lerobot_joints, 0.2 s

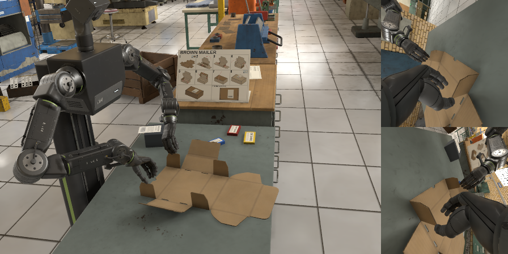R joints 14 58 -57 130 42 -43 -44, 332 -116 96, 45 0 -89, -12 99 -6, 29, tips 13 19 104, 18 60 105, 4 60 105, -10 61 102, -23 63 92. L joints 5 57 -47 130 45 -45 -52, 333 128 96, 45 0 -89, 12 99 6, 30, tips 13 -18 105, 17 -61 106, 3 -60 105, -11 -61 102, -23 -63 92. Torso joints 829. Base. Camera 1020 -1177 900, -38 82 -43, 92 39 -6
{"right_j1.pos": 13.7, "right_j2.pos": 58.4, "right_j3.pos": -57.2, "right_j4.pos": 130.5, "right_j5.pos": 41.6, "right_j6.pos": -42.7, "right_j7.pos": -44.3, "right_grip.pos": 36, "right_thumb_x.pos": 13.0, "right_thumb_y.pos": 18.6, "right_thumb_z.pos": 104.1, "right_index_x.pos": 17.5, "right_index_y.pos": 60.4, "right_index_z.pos": 105.3, "right_middle_x.pos": 3.6, "right_middle_y.pos": 60.4, "right_middle_z.pos": 105.1, "right_ring_x.pos": -10.2, "right_ring_y.pos": 61.5, "right_ring_z.pos": 102.2, "right_little_x.pos": -23.3, "right_little_y.pos": 62.7, "right_little_z.pos": 91.6, "left_j1.pos": 5.1, "left_j2.pos": 57.3, "left_j3.pos": -46.9, "left_j4.pos": 130.5, "left_j5.pos": 45.4, "left_j6.pos": -44.9, "left_j7.pos": -51.5, "left_grip.pos": 37, "left_thumb_x.pos": 12.8, "left_thumb_y.pos": -18.4, "left_thumb_z.pos": 104.5, "left_index_x.pos": 17.2, "left_index_y.pos": -61.0, "left_index_z.pos": 105.8, "left_middle_x.pos": 3.1, "left_middle_y.pos": -60.4, "left_middle_z.pos": 105.0, "left_ring_x.pos": -10.6, "left_ring_y.pos": -61.4, "left_ring_z.pos": 102.3, "left_little_x.pos": -23.3, "left_little_y.pos": -63.0, "left_little_z.pos": 91.7, "t1.pos": 829.2, "forward.pos": 0.0, "left.pos": 0.0, "turn_left.pos": 0.0}

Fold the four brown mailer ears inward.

{"right_j1.pos": 12.8, "right_j2.pos": 56.9, "right_j3.pos": -58.4, "right_j4.pos": 126.9, "right_j5.pos": 40.8, "right_j6.pos": -40.2, "right_j7.pos": -46.0, "right_grip.pos": 36, "right_thumb_x.pos": 13.1, "right_thumb_y.pos": 18.3, "right_thumb_z.pos": 104.2, "right_index_x.pos": 17.5, "right_index_y.pos": 60.8, "right_index_z.pos": 105.2, "right_middle_x.pos": 3.6, "right_middle_y.pos": 60.7, "right_middle_z.pos": 104.8, "right_ring_x.pos": -10.2, "right_ring_y.pos": 61.7, "right_ring_z.pos": 102.2, "right_little_x.pos": -23.2, "right_little_y.pos": 62.4, "right_little_z.pos": 91.6, "left_j1.pos": 4.4, "left_j2.pos": 55.8, "left_j3.pos": -48.3, "left_j4.pos": 127.0, "left_j5.pos": 44.6, "left_j6.pos": -42.5, "left_j7.pos": -53.5, "left_grip.pos": 37, "left_thumb_x.pos": 12.9, "left_thumb_y.pos": -18.0, "left_thumb_z.pos": 104.6, "left_index_x.pos": 17.2, "left_index_y.pos": -61.0, "left_index_z.pos": 105.8, "left_middle_x.pos": 3.5, "left_middle_y.pos": -60.4, "left_middle_z.pos": 104.7, "left_ring_x.pos": -10.6, "left_ring_y.pos": -61.5, "left_ring_z.pos": 102.3, "left_little_x.pos": -23.3, "left_little_y.pos": -63.4, "left_little_z.pos": 91.7, "t1.pos": 829.1, "forward.pos": -0.1, "left.pos": 0.1, "turn_left.pos": 0.0}
